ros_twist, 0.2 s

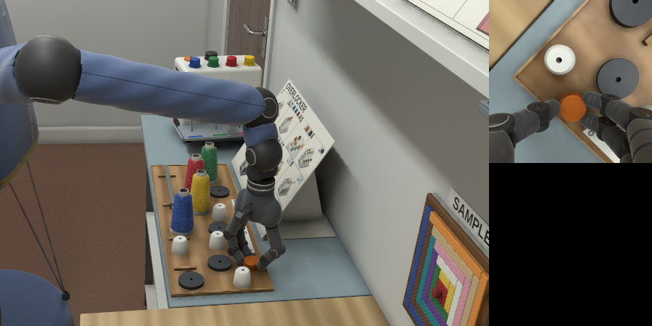R 835 -469 31, 0 1 -100, -83 56 1, 27, tips 0 -24 175, 15 25 177, -15 25 177. Base. Camera 786 -1751 905, 1 90 -45, 100 3 8

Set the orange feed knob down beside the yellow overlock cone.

twist: {linear: {x: 0.000, y: 0.000, z: 0.000}, angular: {x: 0.00, y: 0.00, z: 0.00}}
gripper: {position: 0.012}
thumb: {thumb_x: 0.000, thumb_y: -0.004, thumb_z: 0.007}
index: {index_x: 0.000, index_y: 0.000, index_z: 0.000}
middle: {middle_x: 0.000, middle_y: 0.000, middle_z: 0.000}
cmd_vel: {linear: {x: 0.000, y: 0.000}, angular: {z: 0.00}}
